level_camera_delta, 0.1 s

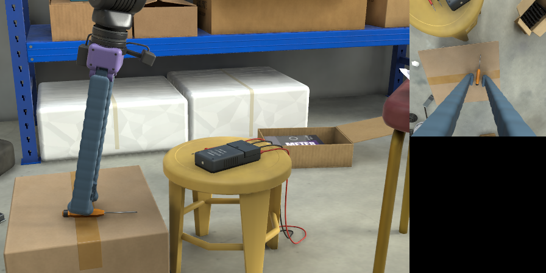R -240 454 980, -21 98 -2, 3 -1 -100, 36. Camera 700, 0 32 95, 100 0 0

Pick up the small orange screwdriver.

R494515500502500501500
